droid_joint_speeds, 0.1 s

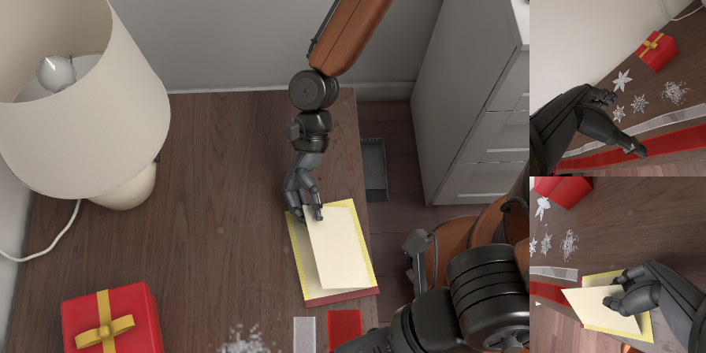R joints 56 74 35 83 1 28 18, 514 -209 810, 1 98 -21, 61 -17 -77, 10, tips 13 27 104, 18 50 105, 3 49 105, -11 49 102. L joints -40 48 -36 94 -11 13 24, 592 50 1038, 0 0 -100, -100 0 0, 81, tips 13 10 103, 18 -89 104, 3 -89 105, -11 -90 102. Torso joints 170. Camera 688 101 1693, -13 -42 -90, -92 38 -5

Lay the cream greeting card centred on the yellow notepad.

[0.00, 0.00, 0.00, 0.00, 0.00, 0.00, 0.00, 0.82, 0.000, 0.000, 0.000, 0.000, 0.000, 0.000, 0.000, 0.000, 0.000, 0.000, 0.000, 0.000, 0.00, 0.00, 0.00, 0.00, 0.00, 0.00, 0.00, 0.00, 0.000, 0.000, 0.000, 0.000, 0.000, 0.000, 0.000, 0.000, 0.000, 0.000, 0.000, 0.000, 0.000]
